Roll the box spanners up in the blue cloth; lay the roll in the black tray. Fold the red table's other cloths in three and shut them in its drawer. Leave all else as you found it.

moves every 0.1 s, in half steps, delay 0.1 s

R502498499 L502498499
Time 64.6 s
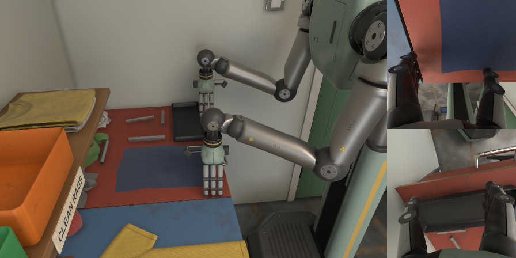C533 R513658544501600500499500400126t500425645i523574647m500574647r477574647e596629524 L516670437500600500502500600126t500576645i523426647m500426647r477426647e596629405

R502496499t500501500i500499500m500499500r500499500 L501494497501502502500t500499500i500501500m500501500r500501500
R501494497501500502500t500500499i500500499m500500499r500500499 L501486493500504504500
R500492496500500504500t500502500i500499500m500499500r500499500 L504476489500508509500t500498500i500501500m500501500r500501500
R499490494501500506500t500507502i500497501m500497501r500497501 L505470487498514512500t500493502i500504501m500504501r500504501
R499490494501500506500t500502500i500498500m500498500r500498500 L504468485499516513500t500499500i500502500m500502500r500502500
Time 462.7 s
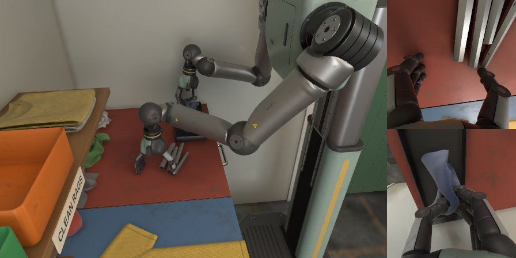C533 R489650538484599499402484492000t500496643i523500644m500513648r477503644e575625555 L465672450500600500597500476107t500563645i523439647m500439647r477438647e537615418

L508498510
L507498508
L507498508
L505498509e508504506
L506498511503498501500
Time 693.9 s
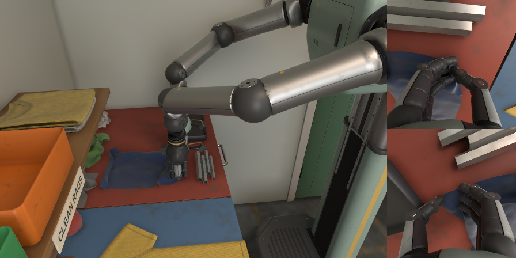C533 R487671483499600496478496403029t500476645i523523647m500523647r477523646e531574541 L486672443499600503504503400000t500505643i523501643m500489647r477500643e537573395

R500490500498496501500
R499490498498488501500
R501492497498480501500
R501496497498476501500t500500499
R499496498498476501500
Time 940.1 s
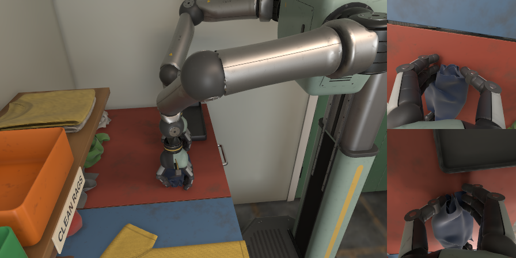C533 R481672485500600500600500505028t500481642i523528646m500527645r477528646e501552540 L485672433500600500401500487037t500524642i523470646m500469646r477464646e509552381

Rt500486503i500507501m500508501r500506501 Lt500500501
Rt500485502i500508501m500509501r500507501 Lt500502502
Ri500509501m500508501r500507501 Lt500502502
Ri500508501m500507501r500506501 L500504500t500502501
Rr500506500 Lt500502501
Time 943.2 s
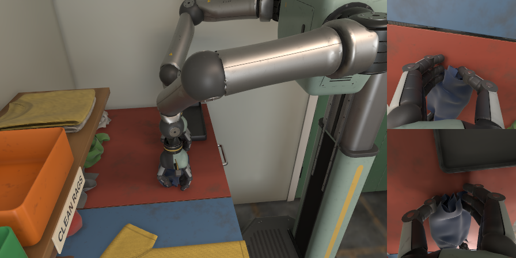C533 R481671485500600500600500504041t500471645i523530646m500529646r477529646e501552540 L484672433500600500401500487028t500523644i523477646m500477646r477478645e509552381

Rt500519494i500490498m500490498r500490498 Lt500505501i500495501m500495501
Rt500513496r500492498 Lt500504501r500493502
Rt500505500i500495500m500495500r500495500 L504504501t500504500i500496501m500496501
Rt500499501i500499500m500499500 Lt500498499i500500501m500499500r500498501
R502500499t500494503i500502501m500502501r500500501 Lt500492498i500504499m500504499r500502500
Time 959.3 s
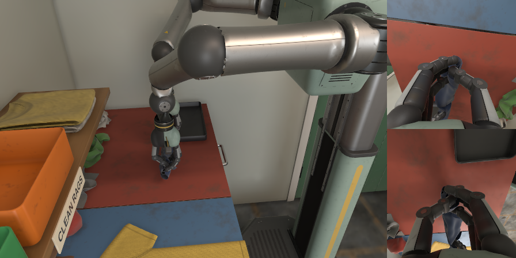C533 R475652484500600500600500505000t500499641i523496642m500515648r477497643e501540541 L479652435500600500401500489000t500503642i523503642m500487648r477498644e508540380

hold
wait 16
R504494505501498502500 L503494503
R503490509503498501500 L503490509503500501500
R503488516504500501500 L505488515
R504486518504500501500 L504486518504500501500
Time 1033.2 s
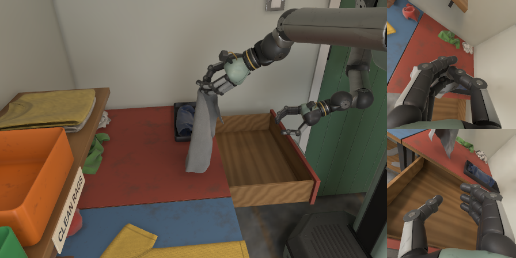C533 R583648487409541494472449582034t500473645i523525647m500525646r477525647e682621556 L510589452420557520483446583000t500502642i523502643m500486648r477502643e595529369

R452468482478502505500t500501500i500499500 L510492511512492492500
R452468482478502505500t500503500m500499500r500498500 L509494510511494490500
R451468480478504503500t500501500r500499500 L509492510513494489500
R450468481478504503500 L510492511514492491500
R450468481478504505500m500501500 L510492511512492492500
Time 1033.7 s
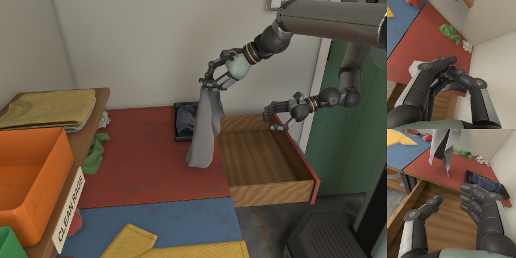C533 R570641482407536490476465591032t500475645i523524646m500524646r477524647e675624553 L512588455424561522473440575000t500502642i523502643m500486648r477502643e594529370

R452470482478504505500i500499500m500499500 L510492511512492492500
R452468482477502506500e456508489 L510492511511494490500
R450468483477502506500m500499500e455506490 L510492511511494490500
R452470482478504505500t500501500r500499500e459506484 L509494510512492492500
R456470483478504505500 L509494510512492492500
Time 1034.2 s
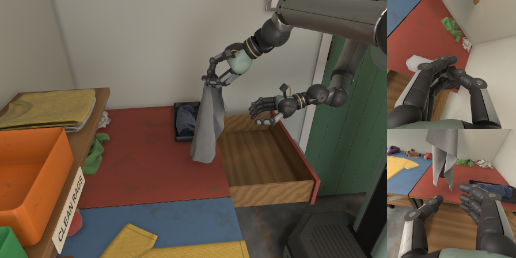C533 R555632476405529486481486597031t500474645i523524646m500523646r477524647e663627547 L514586458428565524462434565000t500502642i523502643m500486648r477502643e593530372

R461474483480502504500 L509494508511494490500
R467478488486502502500 L506494506508496493500
R474480490490502501500 L506494506505496496500
R487490494494500500500 L506496504t500490495
L505498503502500499500
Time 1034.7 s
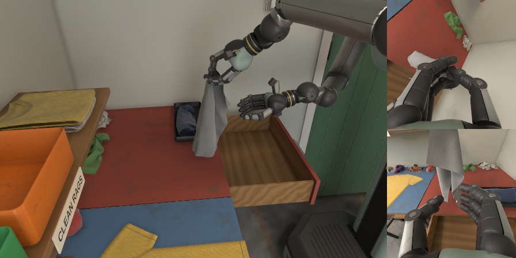C533 R545626472404525484484500599030t500475645i523524646m500523646r477523646e657627543 L516585460431567526455432557000t500502642i523502643m500486648r477502643e593530373

hold
Lr500501500
hold
L502498499
Li500501500
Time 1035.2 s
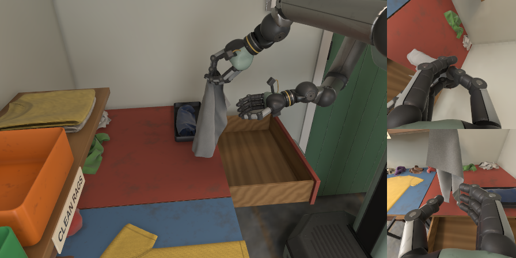C533 R545626472404525484484500599030t500475645i523524646m500523646r477523646e657627544 L516585460431567526455431557000t500502642i523502643m500486649r477502643e593530373

hold
hold
hold
hold
hold
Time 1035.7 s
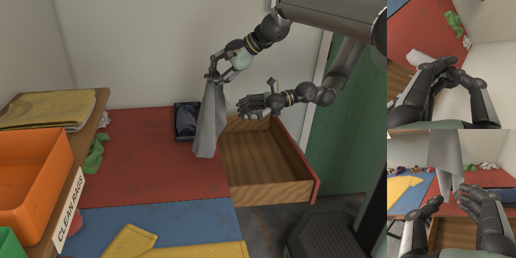C533 R545626472404525484483500599030t500475645i523524646m500523646r477523646e657627544 L516585460431567526455431557000t500502642i523503643m500486649r477502643e593530373

hold
hold
hold
hold
hold
R503506501 L502490499
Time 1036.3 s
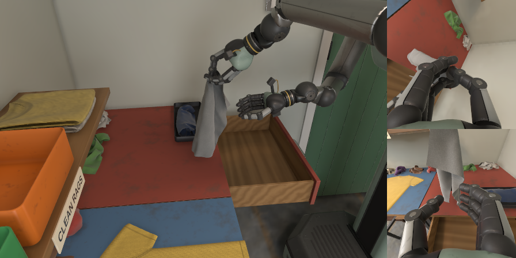C533 R545626472404525484483500599030t500475645i523524646m500523646r477523646e657627544 L516585460431567526455431557000t500502642i523503643m500486649r477502643e593530373

R501516502501500502500 L502484499
R499524503501502502500 L504478499
R499530503499502503500 L504474501
R499534504499502503500 L503470501
R500536506 L503468501
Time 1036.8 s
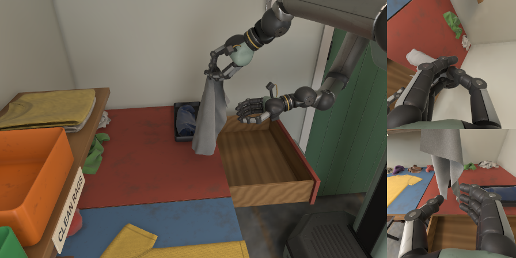C533 R544631473404524485484500599030t500475645i523524646m500523646r477523646e658627544 L516581460431567526455431557000t500502642i523503643m500486649r477502643e593528373

R499538504501502502500 L504468499
R497540505e496500501 L504468501
R499538503501502502500e494500502 L502466499
R497536505499502503500 L502468499
R499536504499502503500 L503470501
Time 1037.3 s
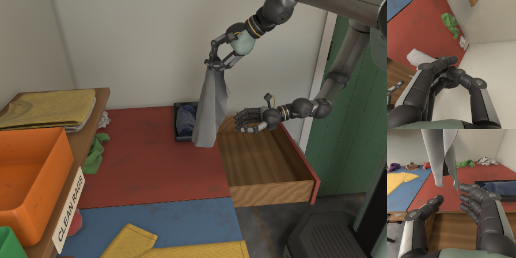C533 R543642474403522487486500599030t500475645i523524646m500523646r477523646e658627545 L516573460431567526455431557000t500502642i523503643m500486649r477502643e594524374

R499532504 L504472501
R501526502 L504476499501500502500
R501520502 L504482499
R501510502 L502490499
hold
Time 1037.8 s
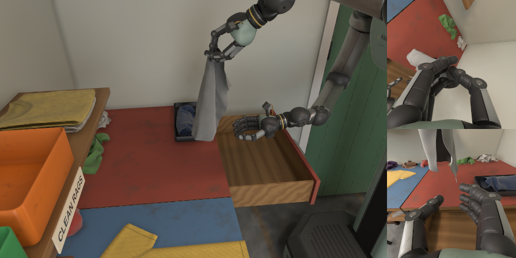C533 R543650475403521487487500599030t500475645i523524646m500523646r477523646e659628544 L516567460430567526455431557000t500502642i523503643m500486649r477502643e595521374

hold
R502498499
hold
hold
hold
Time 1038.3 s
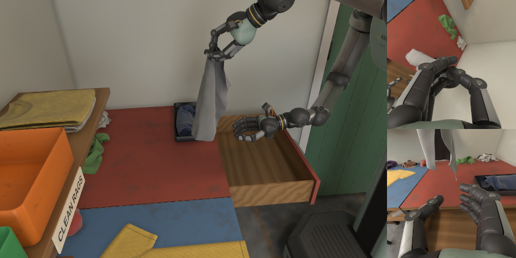C533 R543651475403521487487500599030t500475645i523524646m500523646r477523646e659628543 L516567460430567526455431557000t500502642i523503643m500486649r477502643e595520374

hold
hold
hold
R496498499501502502500
R487496500
R482494502499502503500
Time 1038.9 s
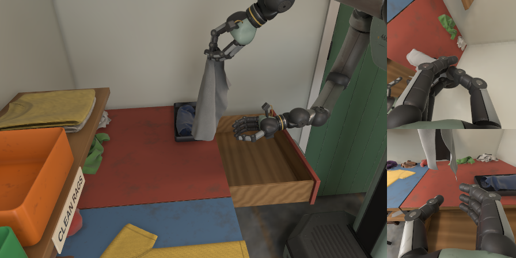C533 R542651475403520488487500599030t500475645i523524646m500523646r477523646e659628543 L516567460430567526455431557000t500502642i523503643m500486649r477502643e595520374

R480494502499504503500
R475496502501504502500
R475494500501504502500
R475494500501504502500
R475494502499504503500
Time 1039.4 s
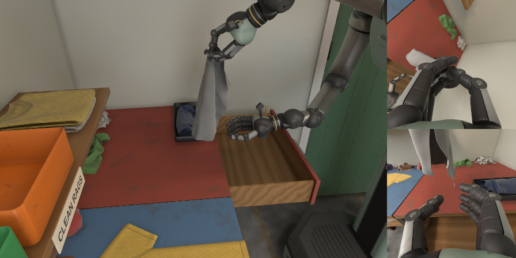C533 R535650476402519491491500600030t500475645i523524646m500523646r477523646e655628539 L516567460430567526455431557000t500502642i523503643m500486649r477502643e595520374

R475494502499504503500e475498487
R477496501501504502500
R482496502
R486496502500502500500
R492496502
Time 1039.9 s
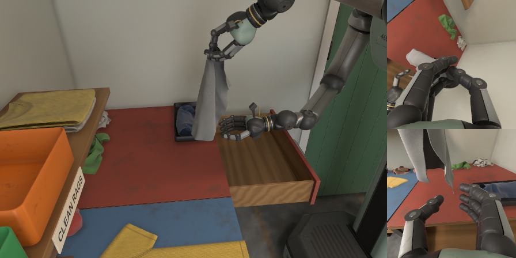C533 R529649476402517494494500600030t500475645i523524646m500523646r477523646e650628536 L516567460430567526455431557000t500502642i523503643m500486649r477502643e595520374

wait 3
R502498499
hold
hold
R496498501i500499500m500499500
R492498501t500501500
R487498500t500503499r500499500
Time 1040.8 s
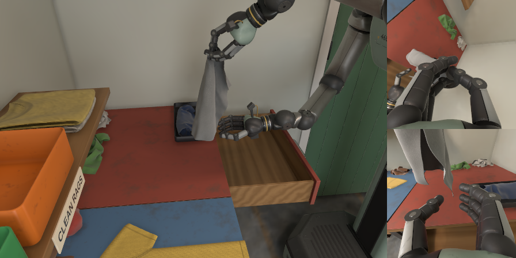C533 R527649476402517495495500600030t500475645i523523646m500523646r477523646e649628535 L516566460430567526455431557000t500502642i523503643m500486649r477502643e595520374

R485498501500502500500t500501500
R484500501t500502500i500499500
R484500501t500505499i500497500m500497500r500497500
R484498501t500500501i500500501m500501500r500500501
R484498503t500504499i500498500m500498500r500498500
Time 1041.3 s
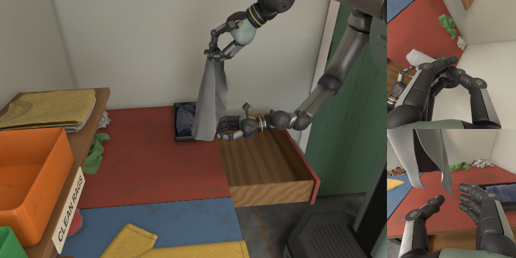C533 R522649476402517496495500600027t500478644i523522646m500522646r477522646e646628533 L516567460430567526455431557000t500502642i523503643m500486649r477502643e595520374

R486498502500502500500t500498501i500500501m500500501r500501500
R490498501i500499500
R496498499
hold
hold
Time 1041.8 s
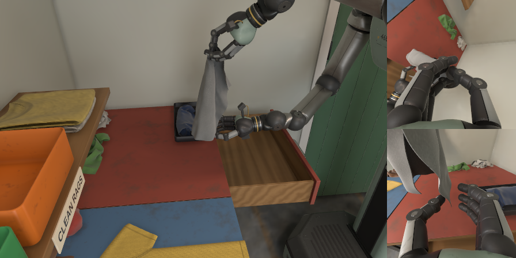C533 R519649477402517496496500600026t500477645i523521647m500522647r477522647e644627532 L516567460430567526455431557000t500502642i523503643m500486649r477502643e595520374

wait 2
Rt500501500i500499500m500499500r500498500
hold
Rt500502500i500498500m500497500
Rt500502499m500498499
Rt500507498i500496499m500496499r500497499
Rt500503500i500497500m500496500r500497500
Rt500502500m500499500r500499500
Rt500506498i500496499m500496499r500496499
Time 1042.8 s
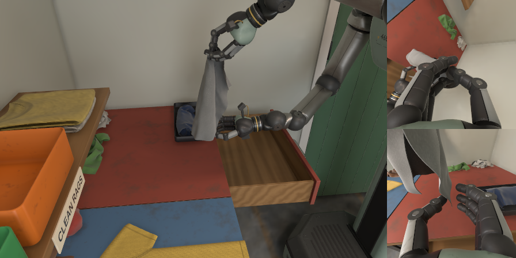C533 R519649477402517496496500600017t500482644i523517647m500517647r477518646e644627532 L516567460430567526455431557000t500502642i523503643m500486649r477502643e595520374

Rt500501500i500497500m500497500r500498500
R502498499497500499500t500503501i500495500m500495500r500496500
Rt500502501i500496500r500497500
Rt500503501i500495500m500495500r500496500
R503498501t500504500i500495500m500495500r500496500
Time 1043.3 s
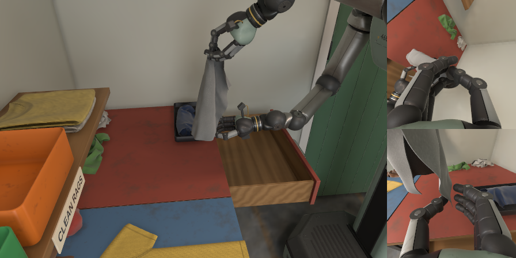C533 R519649477402518496496501600009t500485645i523512646m500512647r477514646e644627532 L516567460430567526455431557000t500502642i523503643m500486649r477502643e595520374

Rt500504500i500495500m500495500r500496500
Rt500505500i500495500m500495500r500496500
Rt500505500i500496500m500495500r500496500
Rt500505500i500495500m500495500r500496500
Rt500505500i500495500m500494500r500496501
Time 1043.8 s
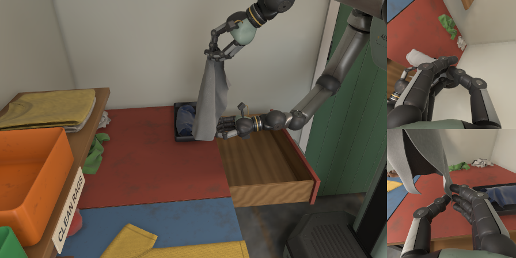C533 R519649477402518496496501600000t500490645i523505647m500507647r477509646e644627532 L516567460430567526455431557000t500502642i523503643m500486649r477502643e595520374

Rt500506499i500495500m500493499r500496500
Rt500503499m500496498r500495500
Rt500502499r500494500
Rt500508497i500497499m500492497r500498499
Rt500514493i500494497m500488495r500496497
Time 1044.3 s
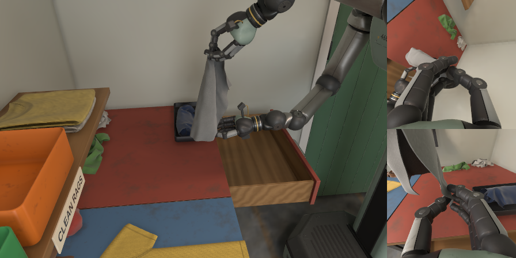C533 R519649477402518496496501600000t500491646i523500647m500507648r477502647e644627532 L516567460430567526455431557000t500502642i523503643m500486649r477502643e595520374

Rt500520490i500492496m500485494r500494496
Ri500493496
hold
Rm500484493
hold
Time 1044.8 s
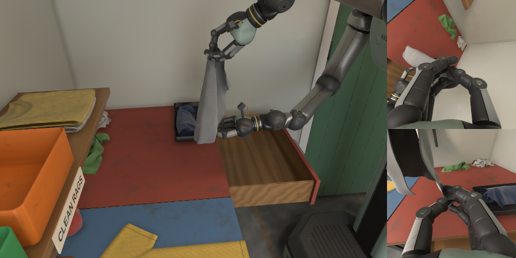C533 R519649477402518496496501600000t500494645i523493643m500508649r477498644e644627532 L516567460430567526455431557000t500502642i523503643m500486649r477502643e595520374

hold
hold
hold
hold
hold
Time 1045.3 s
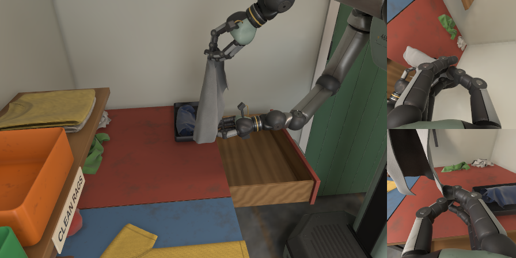C533 R519649477402518496496501600000t500494645i523493643m500508649r477498644e644627532 L516567460430567526455431557000t500502642i523503643m500486649r477502643e595520374

hold
hold
hold
R500486506500498500500 L504506492498502501500
R500474513 L503514484495504504500
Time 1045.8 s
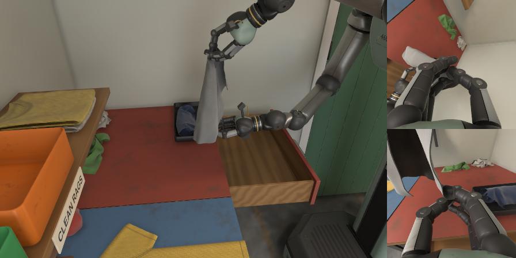C533 R519648477402518496496501600000t500494645i523493643m500508649r477498644e644627533 L516567460430567526456431558000t500502642i523503643m500486649r477502643e595521373

R499464517502498499500e490494528 L503520478493506504500
R497458518502496499500 L502526474491508505500
R495452523500496500500 L503532470490510508500
R497448524499496498500 L502534468488512508500
R497446524501496497500 L501532466488512508500e513514468
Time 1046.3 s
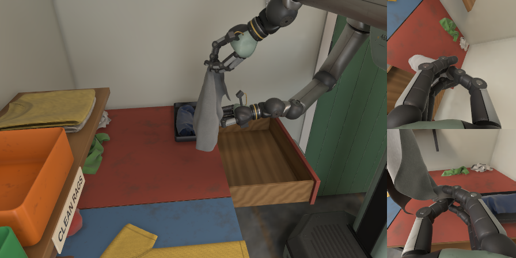C533 R517638482402519493493500600000t500494645i523492642m500508649r477498644e643626540 L516574453429565526464434566000t500502642i523503643m500486649r477502643e596524368

R497446524502496499500 L503534465488510508500
R496446527500496500500 L503532465490510508500
R496446527500496500500e487484538 L502534468489512506500
R495446525500496500500 L502534468487512506500
R496446520499496498500 L502536468488512508500
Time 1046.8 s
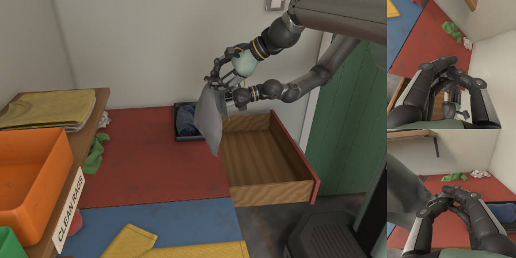C533 R516622489403520489489500599000t500494645i523492642m500508649r477498644e641622551 L516584443427563527477440577000t500502642i523503643m500486649r477502643e601529357

R499444515499496498500 L503538472488512508500
R501442510 L503538478488512508500
R503442503500498500500 L505542488488512508500
R503442497e475492502 L504544494487512511500
R502442493e472492497 L506546500487512511500
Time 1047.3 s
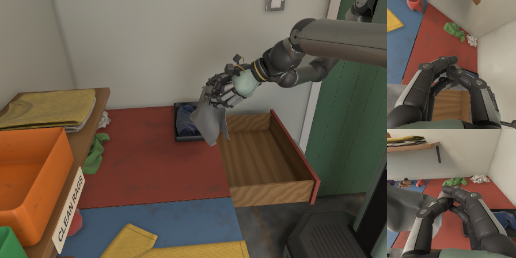C533 R516609491403521487487500599000t500494645i523492642m500508649r477498644e638620554 L516595438426561528489448585000t500502642i523503643m500486649r477502643e604534352

R501440491e472494490 L507546502485512511500
R503442489e472496486 L505546503485512511500
R505440490e472494484 L506548504484512509500
R505442490e469494483 L505546503486512509500
R505440490e467492481 L508548504487512511500
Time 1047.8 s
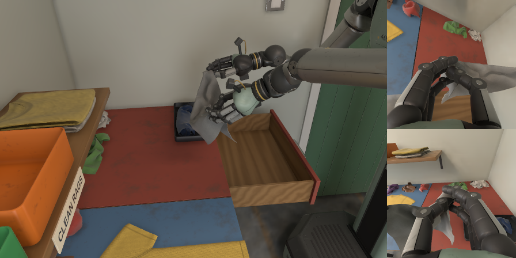C533 R516592489403521487487500599000t500494645i523492642m500508649r477498644e630618551 L517609439423558528505461592000t500502642i523503643m500486649r477502643e603542352

R505442488e465490482 L507548502485512511500
R505442488 L506546504485512511500t500489495
R503448491 L505542503487512511500
R504452492 L505538503488510508500m500517494
R504458494 L505532503490508508500t500489494r500501500
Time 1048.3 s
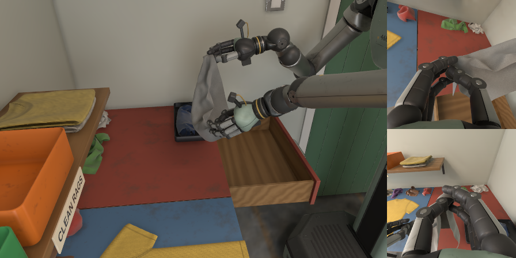C533 R516579486403521487487500599000t500494645i523492642m500508649r477498644e623616548 L518621440421554529517474595000t500502643i523503643m500485649r477502643e603546353

R504468494 L505524503494506506500i500501500
R505480496 L505512503
Lr500501500
L502498499500500500500
Lm500519494
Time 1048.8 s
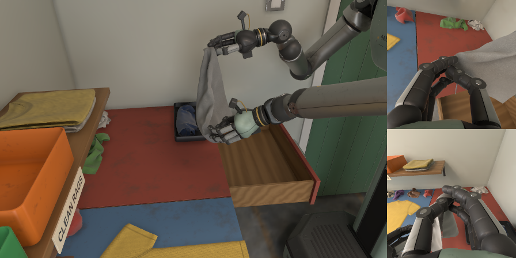C533 R516573485403521487487500599000t500494645i523492642m500508649r477498644e618614546 L518625440420553530521478595000t500501643i523504643m500485649r477503643e602549354

hold
Li500501499m500519493
Lt500489494r500501500
hold
L503498501
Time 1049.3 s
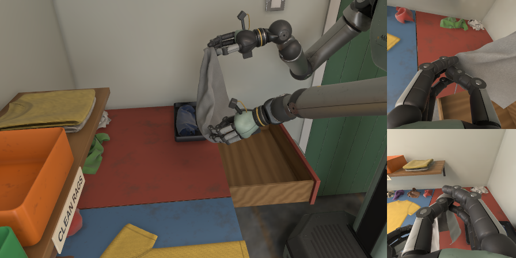C533 R516573485403521487487500599000t500494645i523492642m500508649r477498644e618614546 L518625440421553530521478595000t500502643i523504643m500486650r477504643e602549354

hold
hold
hold
hold
hold
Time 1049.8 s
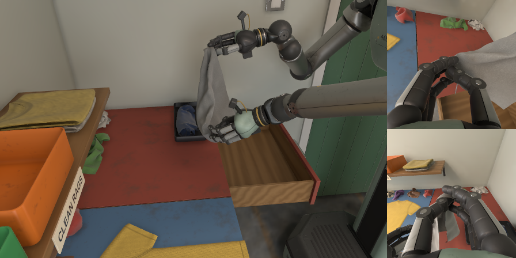C533 R516573485403521487487500599000t500494645i523492642m500508649r477498644e618614546 L518625440421553530521478595000t500502643i523504642m500486650r477504643e602549354

hold
Lt500492495i500498501m500517493r500498500
Lt500500499i500492503m500510495r500492502
Lt500509502i500486504m500505497r500486503
Lt500511502i500486503m500503497r500487503
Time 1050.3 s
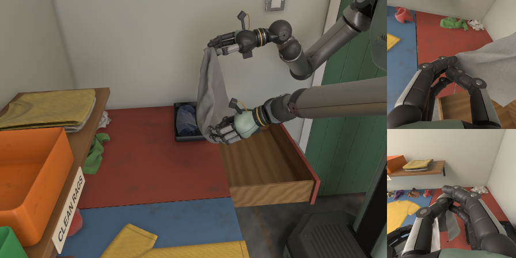C533 R516573485403521487487500599000t500494645i523492642m500508649r477498644e618614546 L518625440421553530521478595000t500502642i523501644m500486649r477500644e602549354

Lt500512503i500491502m500503497r500491502
hold
Lt500503501
Li500498500m500499500r500498500
Lt500501500i500497500m500497501r500497500
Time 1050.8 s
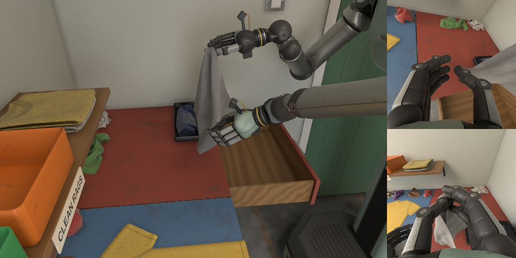C533 R516573485403521487487500599000t500494645i523492642m500508649r477498644e618614546 L518625440421553530521478595007t500514645i523490647m500490646r477489647e602549354

Lt500500499i500499500m500499501r500499500
Lt500503500i500496500m500496501r500496500
Lt500503500
Lm500497500
Lt500501500i500499500m500499500r500499500
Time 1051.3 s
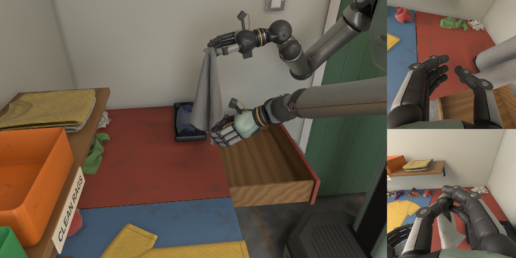C533 R516573485403521487487500599000t500494645i523492642m500508649r477498644e618614546 L518625440421553530521478595013t500516645i523485647m500486647r477485646e602549354

Lt500503500i500497500m500497500r500497500
hold
hold
Lt500501500i500500501m500500499r500500501
Lt500503500i500497500m500497500r500497500
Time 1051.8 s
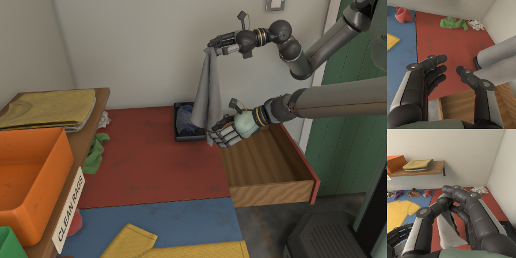C533 R516573485403521487487500599000t500494645i523492642m500508649r477498644e618614546 L518625440421553530521478595018t500519645i523482647m500483647r477482647e602549354

Lm500497500
hold
hold
hold
hold
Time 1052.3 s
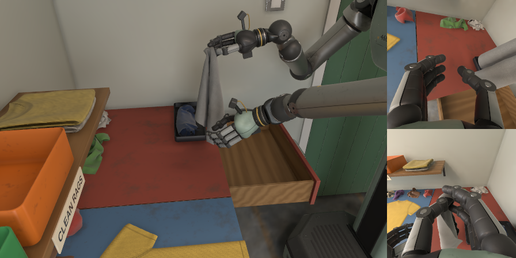C533 R516573485403521487487500599000t500494645i523492642m500508649r477498644e618614546 L518625440421553530521478595024t500521645i523480647m500480647r477480647e602549354

Lt500503500i500498500m500497500r500498500
hold
Li500498500
Lt500501500i500499500m500500499
Lt500503500i500497500m500498500r500497500
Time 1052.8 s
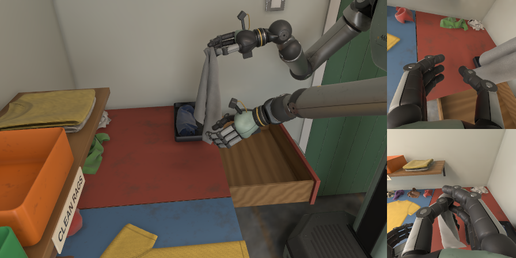C533 R516573485403521487487500599000t500494645i523492642m500508649r477498644e618614546 L518625440421553530521478595029t500524645i523478647m500478647r477478647e602549354

hold
Li500498500r500498500
Lt500500499i500500499
Lt500501500i500499500m500498500r500499500
hold
